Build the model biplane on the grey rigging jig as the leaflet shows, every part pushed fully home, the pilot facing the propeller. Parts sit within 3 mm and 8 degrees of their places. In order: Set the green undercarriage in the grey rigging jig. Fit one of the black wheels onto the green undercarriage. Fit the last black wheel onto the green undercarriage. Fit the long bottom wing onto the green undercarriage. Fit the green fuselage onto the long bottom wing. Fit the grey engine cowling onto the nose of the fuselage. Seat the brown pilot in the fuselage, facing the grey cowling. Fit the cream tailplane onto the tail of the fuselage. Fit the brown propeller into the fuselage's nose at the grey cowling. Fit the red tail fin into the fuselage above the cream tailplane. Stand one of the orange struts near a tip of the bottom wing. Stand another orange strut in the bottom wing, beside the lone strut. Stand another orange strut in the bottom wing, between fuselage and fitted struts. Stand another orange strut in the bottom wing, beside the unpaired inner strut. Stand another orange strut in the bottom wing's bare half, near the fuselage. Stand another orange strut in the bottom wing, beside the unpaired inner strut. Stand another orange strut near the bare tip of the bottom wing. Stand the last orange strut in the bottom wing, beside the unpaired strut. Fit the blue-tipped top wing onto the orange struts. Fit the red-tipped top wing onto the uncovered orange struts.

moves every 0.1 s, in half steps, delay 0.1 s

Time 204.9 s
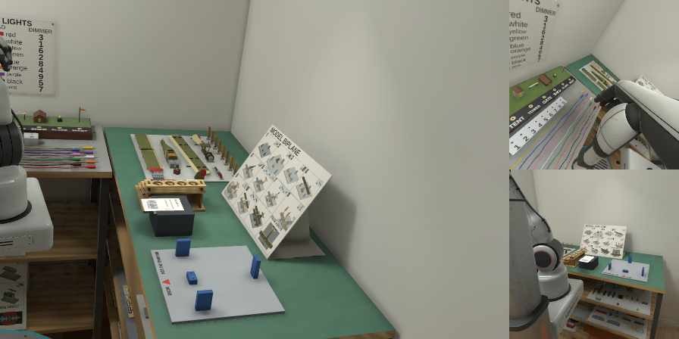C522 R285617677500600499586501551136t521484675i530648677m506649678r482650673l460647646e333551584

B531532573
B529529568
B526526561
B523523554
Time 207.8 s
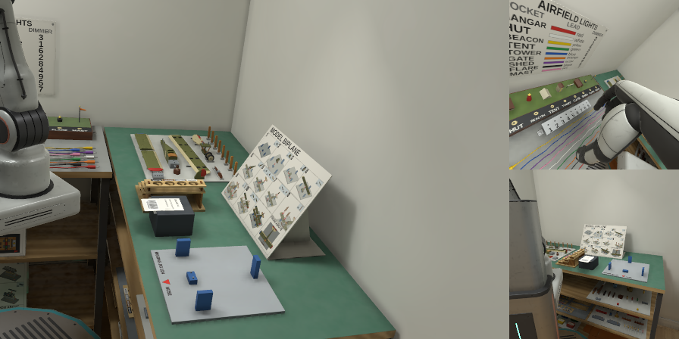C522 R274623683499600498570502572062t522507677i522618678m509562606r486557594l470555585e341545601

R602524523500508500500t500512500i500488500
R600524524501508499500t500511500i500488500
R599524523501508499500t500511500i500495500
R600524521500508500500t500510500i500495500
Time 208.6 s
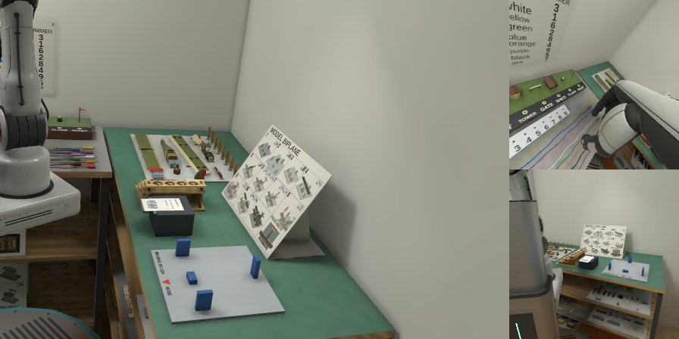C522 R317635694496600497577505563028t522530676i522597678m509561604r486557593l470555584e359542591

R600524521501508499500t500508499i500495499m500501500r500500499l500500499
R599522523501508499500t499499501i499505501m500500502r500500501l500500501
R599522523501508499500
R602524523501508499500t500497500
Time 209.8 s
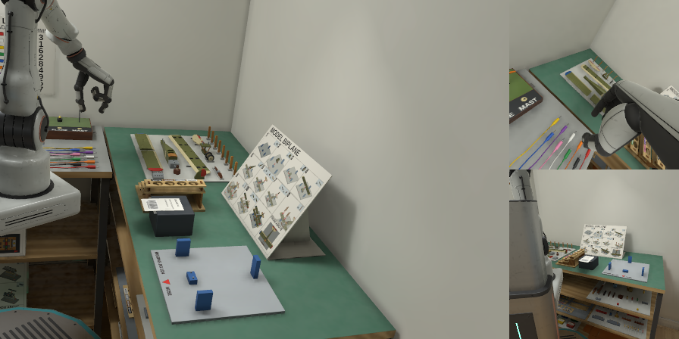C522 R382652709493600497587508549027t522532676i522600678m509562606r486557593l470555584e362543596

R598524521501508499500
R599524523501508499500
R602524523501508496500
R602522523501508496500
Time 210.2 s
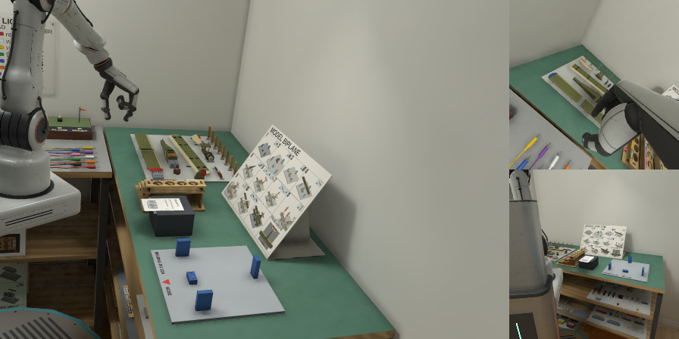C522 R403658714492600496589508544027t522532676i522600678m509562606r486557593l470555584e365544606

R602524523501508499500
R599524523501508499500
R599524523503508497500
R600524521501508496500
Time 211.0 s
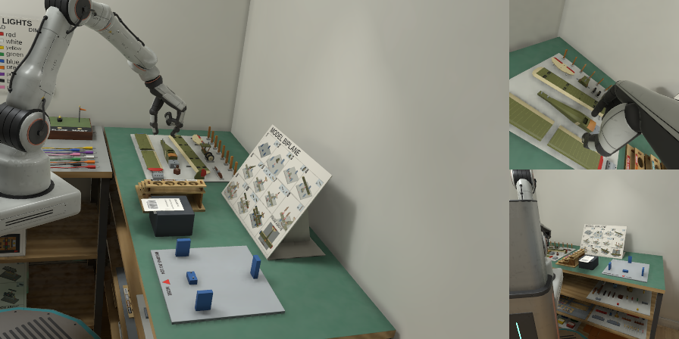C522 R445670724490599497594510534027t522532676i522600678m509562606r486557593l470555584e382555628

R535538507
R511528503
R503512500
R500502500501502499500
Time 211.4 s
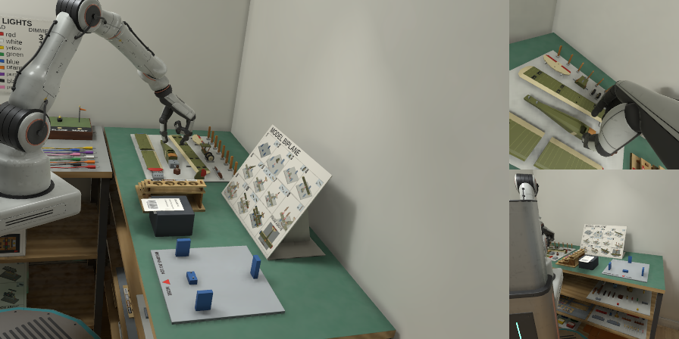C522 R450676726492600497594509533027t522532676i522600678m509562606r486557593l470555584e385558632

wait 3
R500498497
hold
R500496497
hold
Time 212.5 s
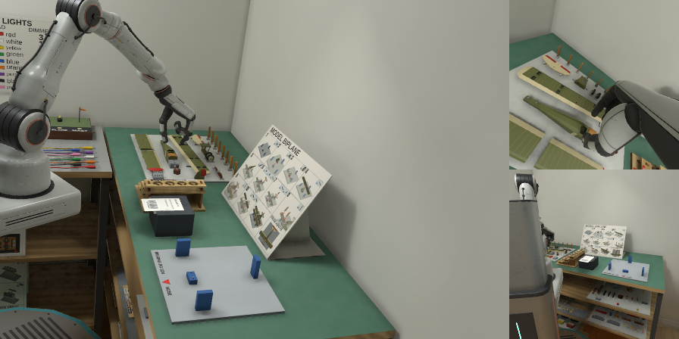C522 R450677725491600497594509532027t522532676i522600678m509562606r486557593l470555584e385558632

R489542492
R496542496500498500500
R499536499
R500528497
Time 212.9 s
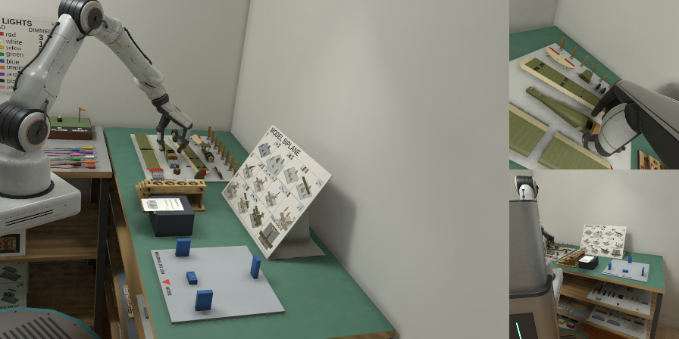C522 R448686725491600496594510533027t522532676i522600678m509562606r486557593l470555584e386560635

R500512497
R500502497
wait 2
Rt500502501i500497500
Rt500504501i500495500
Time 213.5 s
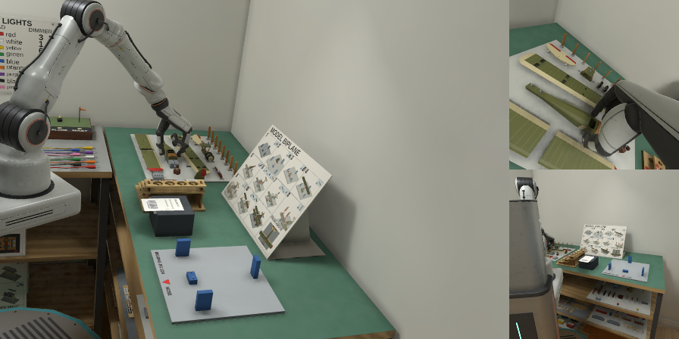C522 R448688725491600496594509533026t522533677i522599678m509562606r486557593l470555584e387561636

Rt500505500i500495500
Rt500506500i500494500
Rt500506500i500494500
Ri499499500
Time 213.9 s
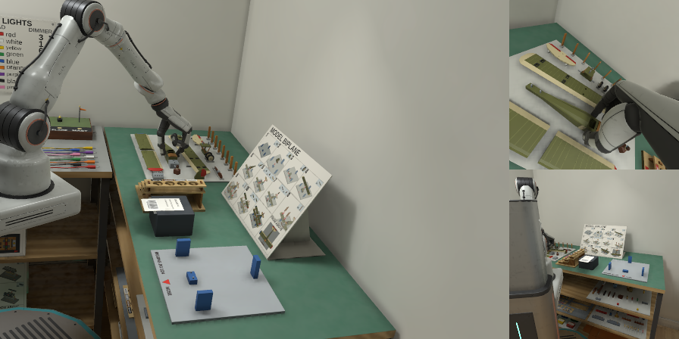C522 R448688725491600496594509533017t522539677i522593679m509562606r486557593l470555584e387561636

Rt500501499i500498499
Rt500510497i501489497m500500498r500501498l501500499
Rt501519494i503480494m500499495r500500496l501500496
Rt502525493i504474492r500500496
Rm500500495r500500496l501501496
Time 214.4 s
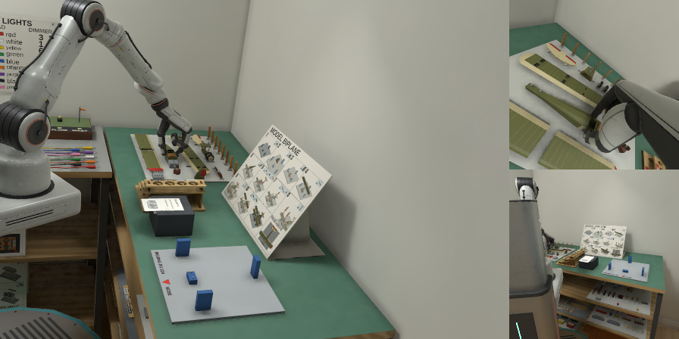C522 R448688725491600496594509533013t522542676i522591678m509561602r486557590l470556581e387561636

Rm500500495r500500496l501501496
Ri503476492m500500496r500501496
Rm500500496r500501496l500501497
Rm500500496r500501496l500501497
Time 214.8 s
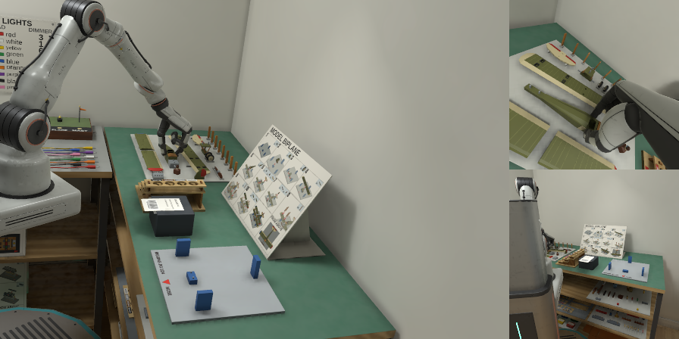C522 R448688725491600496594509533013t522541676i522591678m509561596r486557585l470557577e387561636

R497498497m500500496r499501496l500501497
R492494494m500501496l500501497
R483494491m500501497r499502498l500501498
R480496491
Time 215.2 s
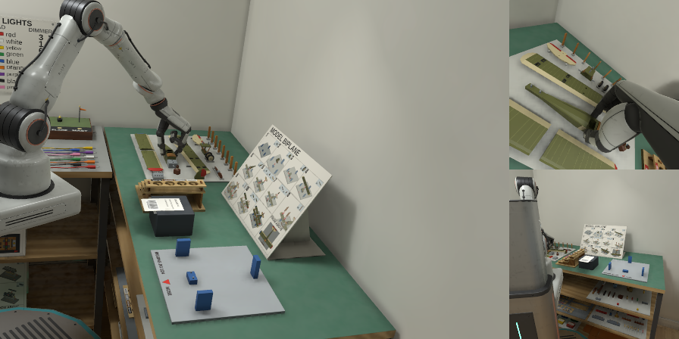C522 R446688724491600496594509533014t522541676i522591678m509562591r486559581l469559573e386560635

R480500491m500502498r500502499l500501499
hold
hold
R500500497501500501500
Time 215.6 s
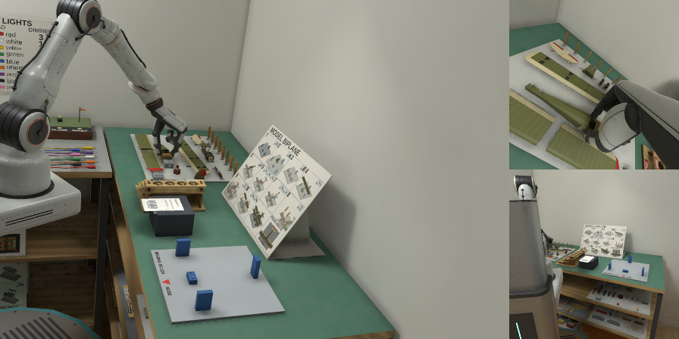C522 R444688723492600497594509533015t522541676i522591678m509564589r486560580l469560572e385559634

hold
R500498497
Rt502518495i503482495r500501499
Rt501506499i501494499
Rt500499500i500501500r500499500
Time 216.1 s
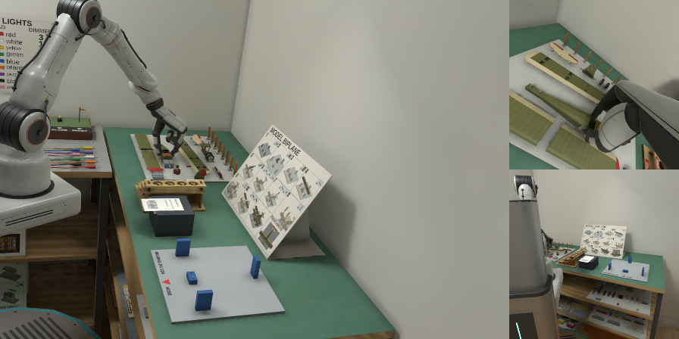C522 R444688723491600497594509533016t522541677i522591678m509564589r486561579l469560572e385559634

Rt500499500i500501500r500499500
Rt500499500i500501500
Rt500498500i500502500
Rt500495500i500506500m500499502r500500502l500499502
Rt500493500i500507500m500499508r500499505
Rt500496500m500499508l501497507
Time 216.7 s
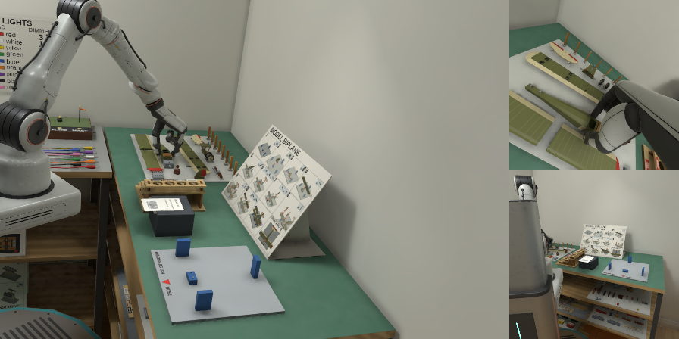C522 R444689723491600497594509533023t521536677i522597678m509563590r486560581l468559573e385559634

Ri499502500m499500509r500498509l501499504
Rm499499508l501498507
Rm500500503r500499507l501499506
Rm500500503r500500503l501498504
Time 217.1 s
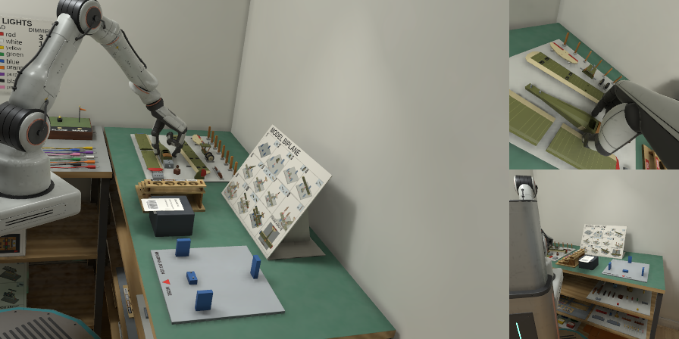C522 R444689723491600497594509533027t521533677i521601678m509562602r486557591l469556581e385559634

Rm500500503r500500502l500500502
Rl500500501
R500496497m500500502
R500480497
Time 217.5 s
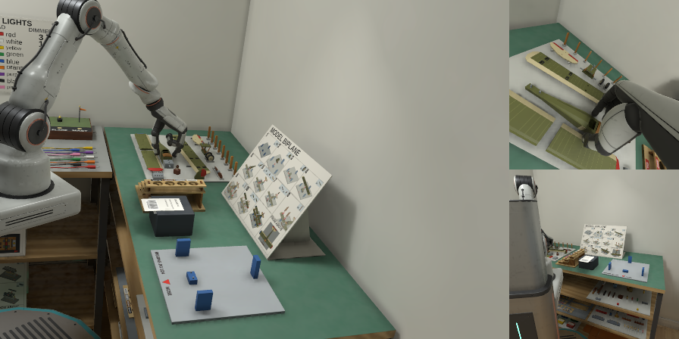C522 R444688723491600497594509533027t521533677i521601678m509562604r486557594l469555584e385559634

R500462497
R503440500500496500500
R508430506499490499500
R517450514500480497500
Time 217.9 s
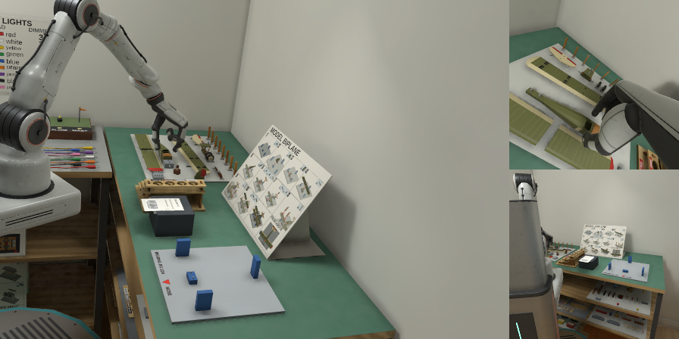C522 R444679723491600497593509535027t521533677i521601678m509562605r486557594l469555584e383556630

R523482523501470496500
R527500524500464494500
R527498524500464494500
R527498524501464496500
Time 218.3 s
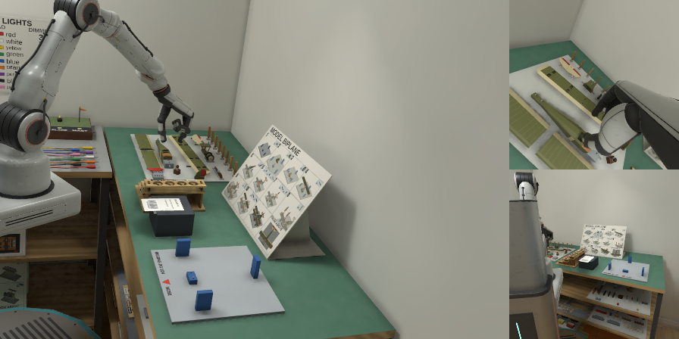C522 R449675728496600495583506555027t521533677i521601678m509562605r486557594l469555584e386557630

R528498525501462496500
R528498523501464496500
R527498524503464494500
R528498525503464494500
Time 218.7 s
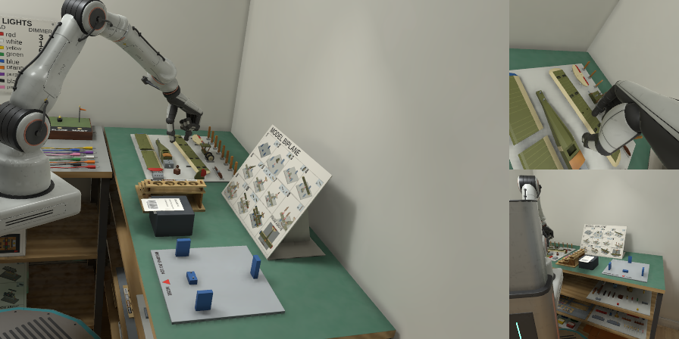C522 R456675734501600494565504576027t521533677i521601678m509562605r486557594l469555584e391560632

R527500524504464496500
R528498523503464497500
R528498523501464496500
R527500524501464496500
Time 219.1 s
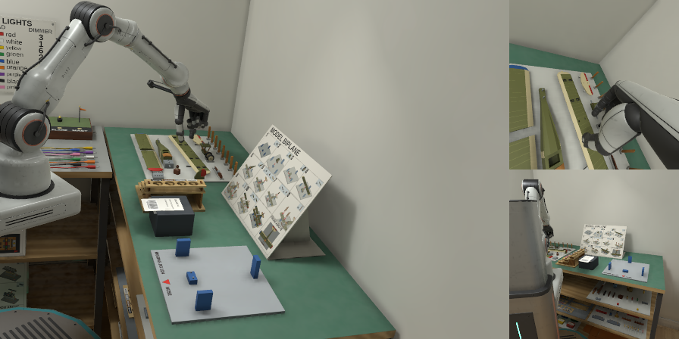C522 R462675740506600495541502591027t521533677i521601678m509562605r486557594l469555584e396565635

R527500524503464497500
R528498525504464496500
R527498524504464496500
R527500524501464496500
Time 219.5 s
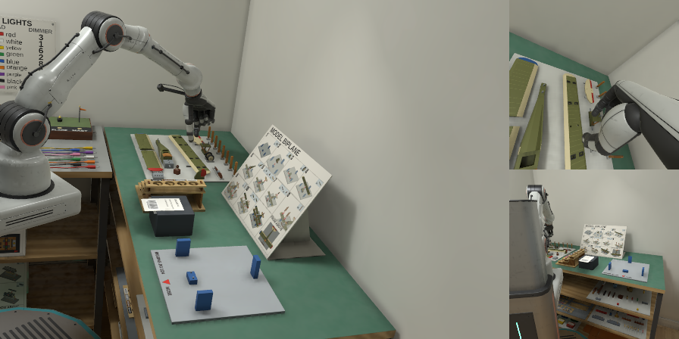C522 R468675746511599498515501599027t521533677i521601678m509562605r486557594l469555584e403572639

R528500523501464496500
R525500523503464497500
R527500524503466497500
R528504523500466497500
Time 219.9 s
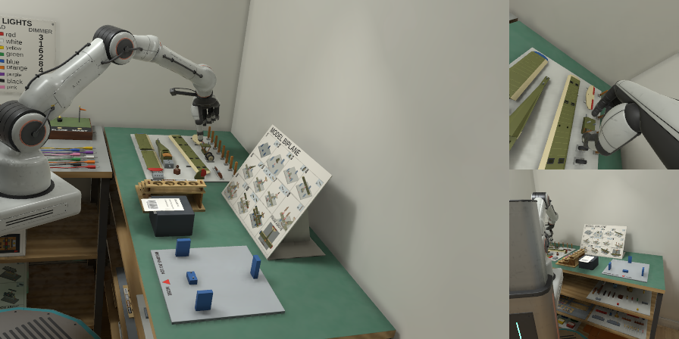C522 R474675752515599502487500599027t521533677i521601678m509562605r486557594l469555584e411583644

R525508520500468497500
R516522513501480499500
R507530504501492499500
R501522499
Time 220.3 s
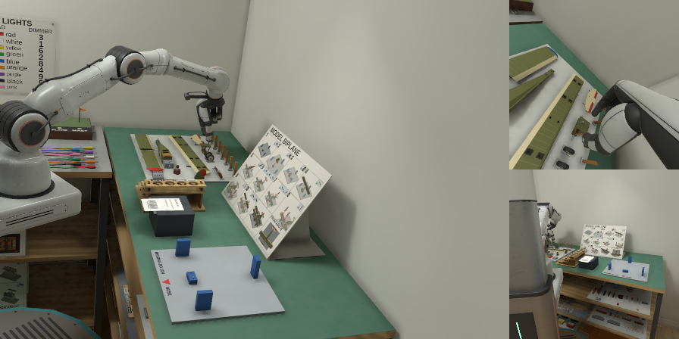C522 R478678756516599504467501595027t521533677i521601678m509562605r486557594l469555584e416595648

R501504499503500500500
hold
R500498497500500500500
hold
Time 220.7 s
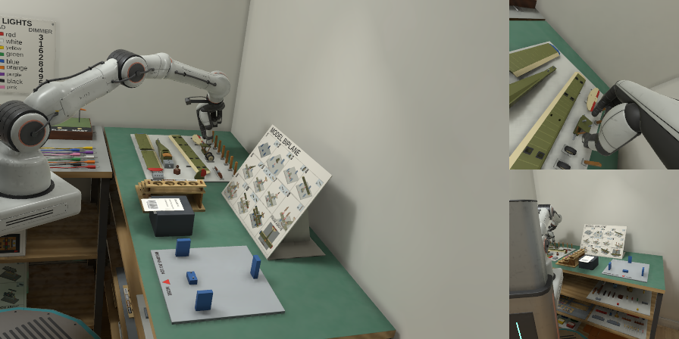C522 R479680756516599505467500594027t521533677i521601678m509562605r486557594l469555584e417596648

hold
R496510501
R493522504501502501500
R494532503
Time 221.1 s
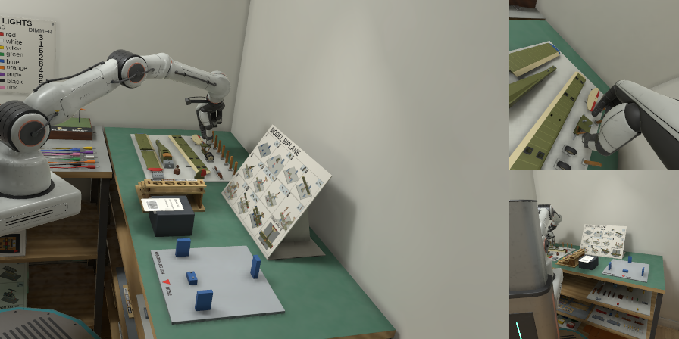C522 R478682757516599505467500594027t521533677i521601678m509562605r486557594l469555584e417597648

R499530499
R499524499
R499516499
hold
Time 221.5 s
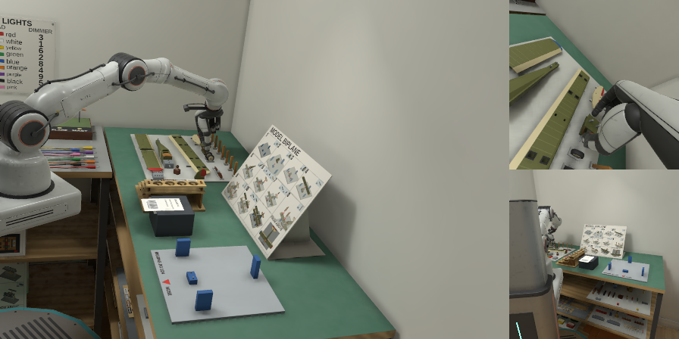C522 R478688757516599505468500595027t521533677i521601678m509562605r486557594l469555584e417599649

R500500497
hold
Rt500503500i500496500
Rt500505500i500494500
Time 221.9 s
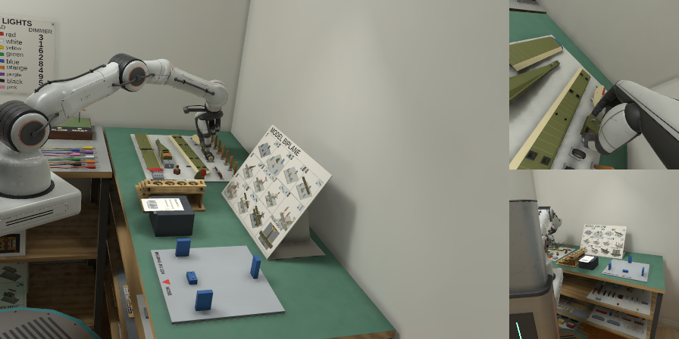C522 R478689757516599505468500595026t521534677i521600678m509562605r486557594l469555584e417599649

Rt500505500i500493500
Rt500505500i500493500
Rt500504500i500493500
Rt499504500i500493500
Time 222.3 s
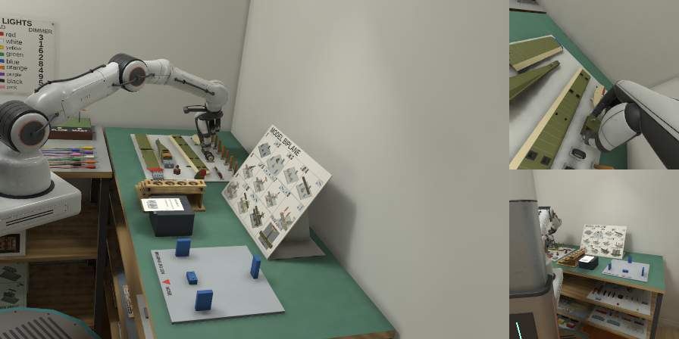C522 R478689757516599505468500595015t522540677i522591679m509562605r486557594l469555584e417599649

Rt500504500i501493500
Rt500499500i501492499
Rt500502500i500495499
Rt501507498i501494498m500500499r500500499
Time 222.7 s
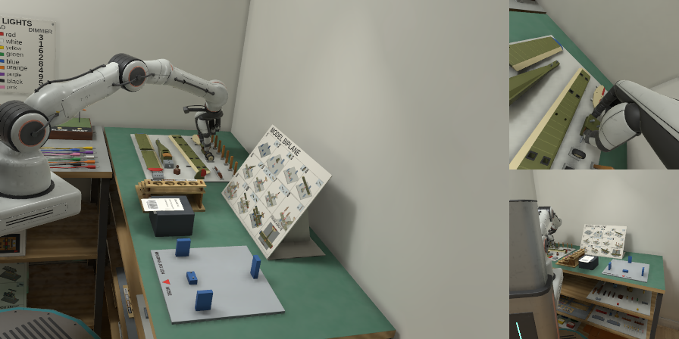C522 R478689757516599506468500595014t521539677i522586679m509562605r486557594l469555584e417599649

Rt501513497i501492497m500500496r500500496l501501497
Rt501514497i502489497m500499495l501501496
Rm500500495r500500496
Rt500509498i501490498m500500495r500500496l501501496
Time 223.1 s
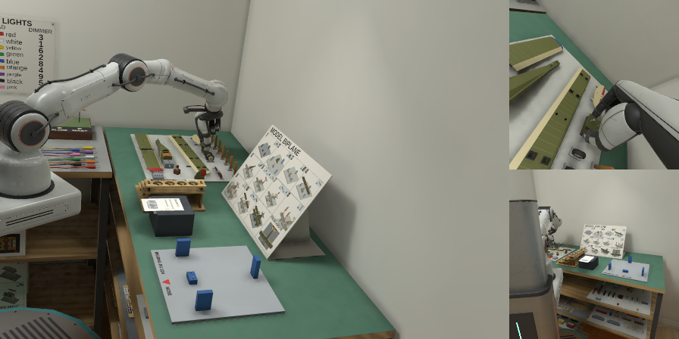C522 R478689757516599505468500595011t522542677i522586679m509562600r486557589l470556581e417599649

Rt500506499i500493498m500500496r500500496
Rt500505499i500494498m500500496r499501496l500501497
Rm500501496l500501498
R499496499t501507498m500501498r499502498
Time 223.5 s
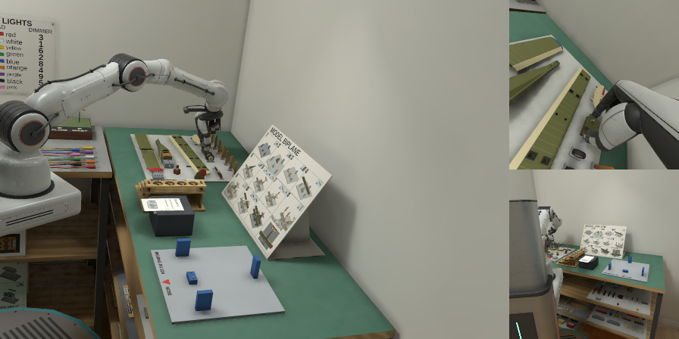C522 R478689757516599505468500595012t521541677i522586679m509563595r486558585l470558576e417599649

R499484499i501495499
R499466499
R500442497
R499422496
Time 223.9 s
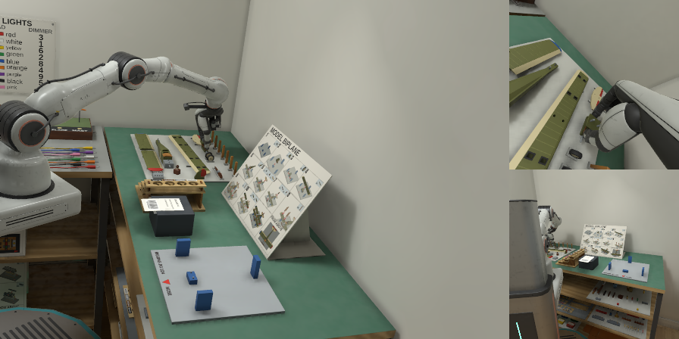C522 R478682757516599506468500595012t522542676i522587679m509563594r486559584l470558576e417596648

R500404492499502501500t500506499i501493498
R500398486496506501500
R503412463493514504500t501507499i501492498
R504436439490524507500t501509498i501492498m500500498r500501498l500500499
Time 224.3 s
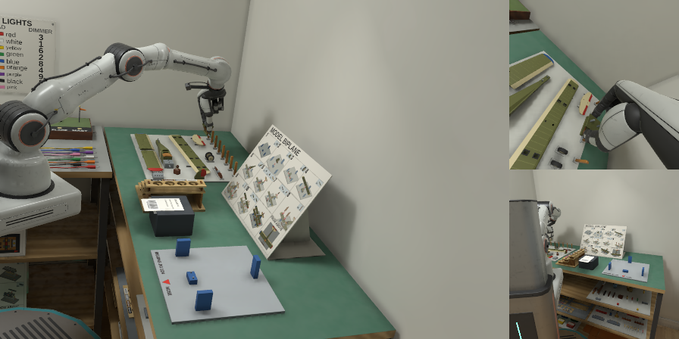C522 R478663754515599503473502596012t521541677i522586679m509563594r486559584l470558576e414588645

R506464424489530508500t501510498i501491498m500500497r500501497l500501498
R504486419487532510500t501511497i501490497m500500496r500501497l500501497
R504498419486532508500t501512497i501489497r500501498
R507500419486534508500t501511497m500501498r500501498
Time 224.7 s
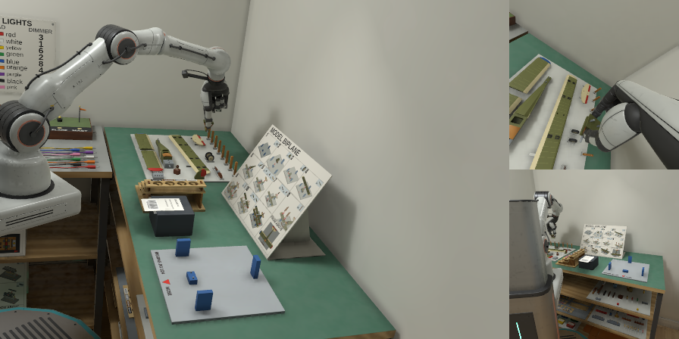C522 R479658737507599492496509600012t522542677i522586679m509563590r486560581l469559573e410574636

R506498418486534508500
R506500418486532508500
R507500417486532508500
R507500419486532508500
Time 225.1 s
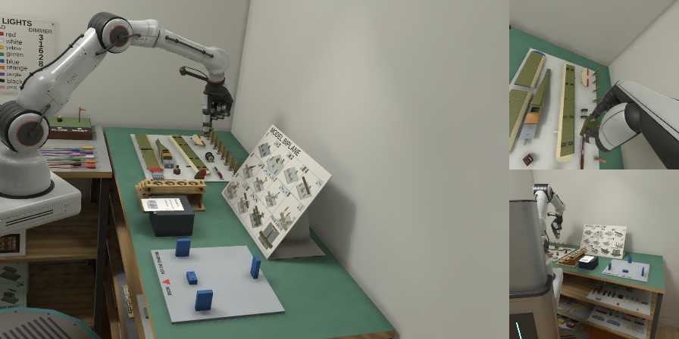C522 R480658718497598482520518596012t522542676i522586679m509564590r486561580l469559573e407566628

R506498418484534507500
R506500418486534506500
R507500417489534506500
R507500414489534506500
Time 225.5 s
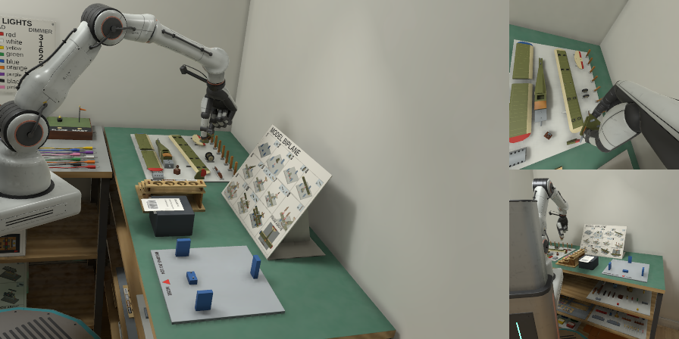C522 R481658700486596476543527586012t522542676i522586679m509564590r486561580l469559573e404560621

R507500414487534504500
R507500417487534504500
R506500415487534504500
R506500415487534504500
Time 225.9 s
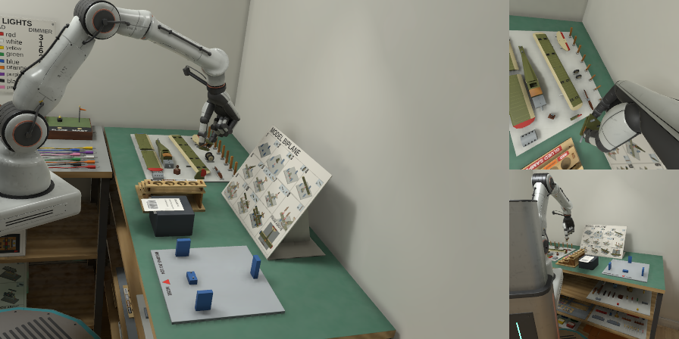C522 R483658682476594474562535570012t522542676i522586679m509564590r486561580l469559573e401556614

R506500415487534501500
R507498414487534501500
R506500412487534501500
R506500412489534500500
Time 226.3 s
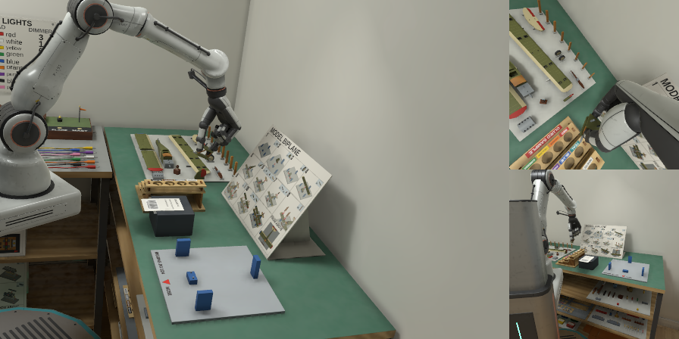C522 R484658664468591475578541548012t522542676i522586679m509564590r486561580l469559573e398553609

R506500409489534500500
R506498409490534499500
R504500414490534499500
R504500411489534497500
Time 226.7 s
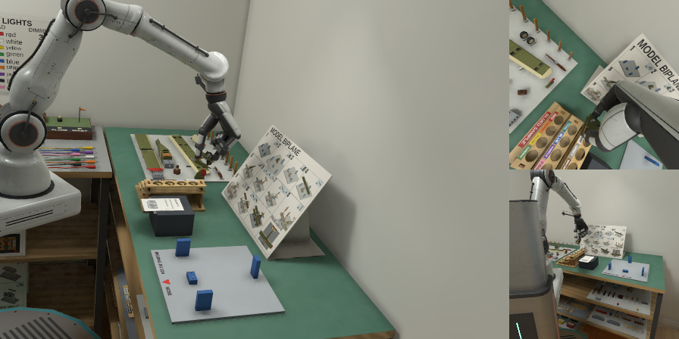C522 R485658645462590479587543523012t522542676i522586679m509564590r486561580l469559573e395550603

R504500408489534497500
R504498408489534497500
R503500409489534497500
R504500411489534494500
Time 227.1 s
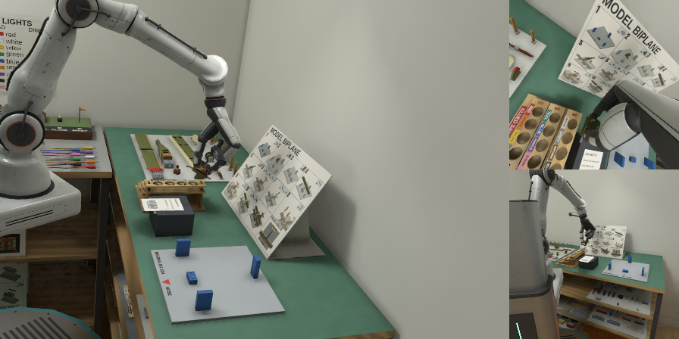C522 R486658625459590484591541496012t522542676i522586679m509564590r486561580l469559573e392548598

R503500409489534494500
R503498407489534494500
R503498407490534493500
R503500407490532493500
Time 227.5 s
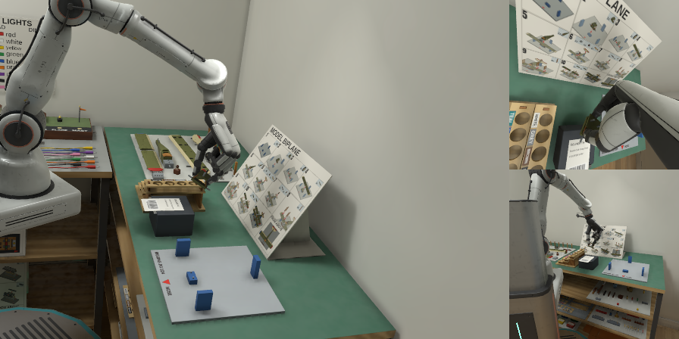C522 R487658606459591489588536470012t522542676i522586679m509564590r486561580l469559573e390547594

R502500405489534492500
R503498407489534492500
R503498407487532490500
R503500404487532490500
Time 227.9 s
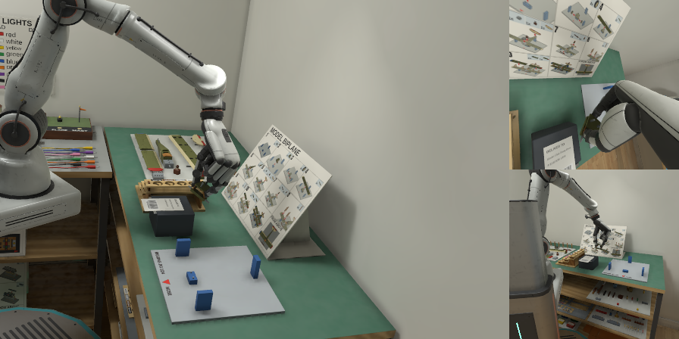C522 R488658585463593493579528446012t522542676i522586679m509564590r486561580l469559573e389546591

R502500402489532489500
R502500405489532489500
R502498405487532487500
R502500402487532487500
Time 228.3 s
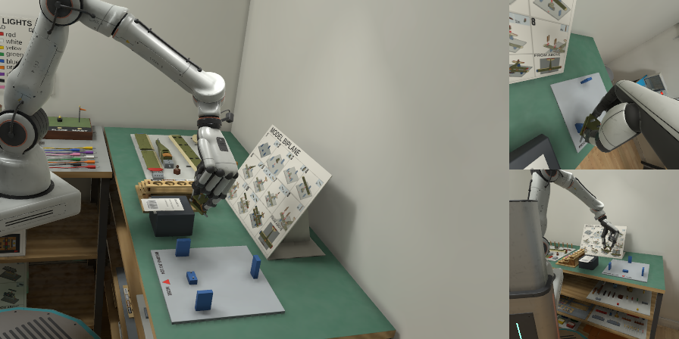C522 R489658564470595496565517426012t522542676i522586679m509564590r486561580l469559573e389546587

R502500402489532486500
R502502402489532486500
R502510411487530487500
R502520419487526487500
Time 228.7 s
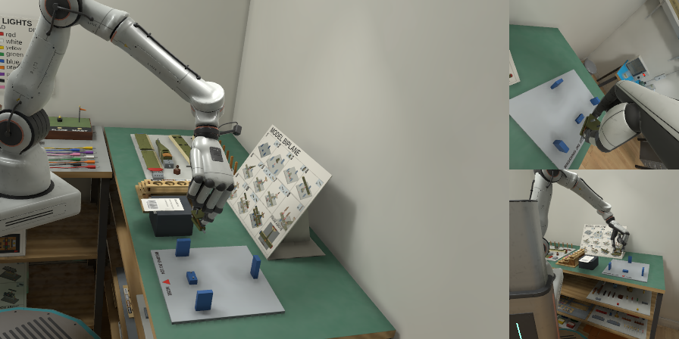C522 R490659544479598496546506412012t522542676i522586679m509564590r486561580l469559573e392547584

R500536435490520490500
R499548453493516493500
R499554473494510497500
R500554486494504497500
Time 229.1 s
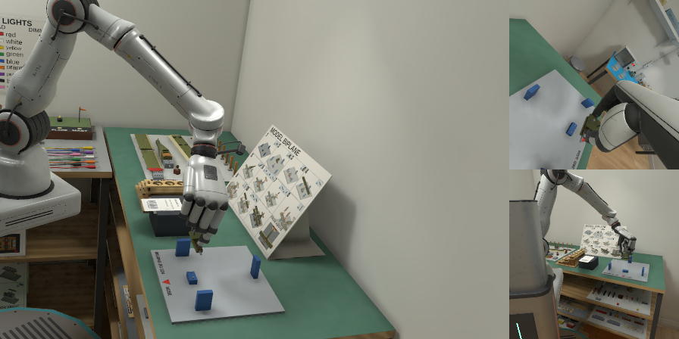C522 R491668533483598494535500406012t522542676i522586679m509564590r486561580l469559573e398550581

R500548494497502497500
R499544499
R500538500
R499532501t500508499i502492498
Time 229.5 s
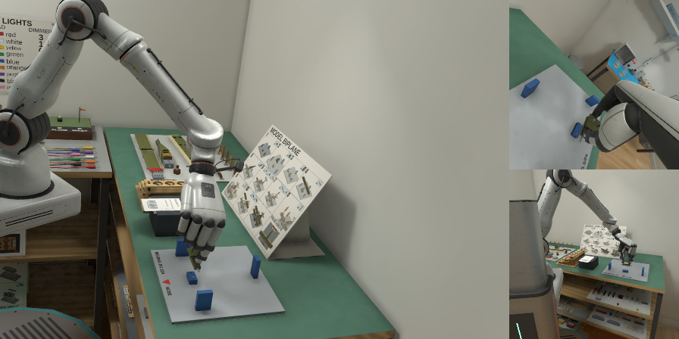C522 R491678531484598493534499406012t522542676i522586679m509564590r486561580l469559573e404553580

R497518503t499505499i501494498m500499501r500500501l501500501
Rm500499503r500499502l501499502
Rt500506499m500499504r500499503l501499503
Rr500499503l501499502
